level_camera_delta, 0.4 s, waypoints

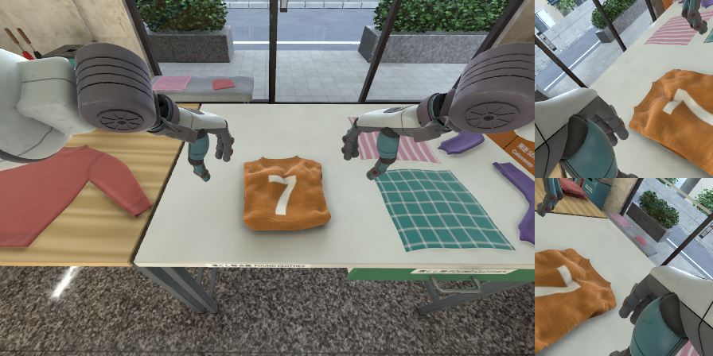R 226 343 360, -1 100 1, -42 -1 91, 53, tips 21 21 153, 30 94 155, 6 95 154. L -127 346 358, -1 100 0, -43 0 -91, 55, tips 21 -20 153, 30 -95 155, 6 -95 154. Base. Head 0 48. Camera 1275, 0 74 67, 100 0 0

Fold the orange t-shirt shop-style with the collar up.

R476514528500508500485t500507500i500491500m500491500 L522514529500492500485t500492500i500508500m500509500 B500500500
